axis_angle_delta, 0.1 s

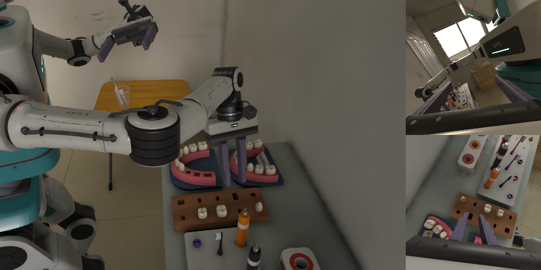R 543 -295 94, -1 -34 -94, -100 2 1, 32. L 354 65 330, -44 -90 -7, -84 44 -31, 128. Base. Camera 223 -821 690, 32 73 -60, 92 -38 2

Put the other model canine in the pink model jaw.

right position: 2.6 -3.8 -0.3; rotation: -0.08 -0.05 -1.00 7.5
left position: 0.0 0.0 0.0
